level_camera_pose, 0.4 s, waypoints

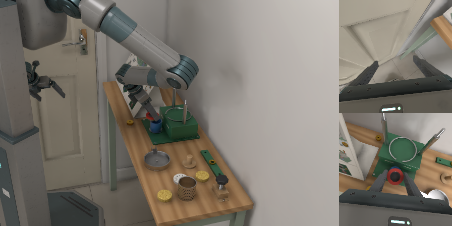R -24 960 1568, 45 86 24, 47 0 -88, 58. L -569 1071 1877, 29 81 50, 96 -27 -12, 128. Base. Camera 1059, 3 52 85, 100 -5 0
R494740642545586524547500412058 L358768719529581550596473488128 B500500500

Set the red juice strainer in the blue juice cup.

R495740642545586524547500412054
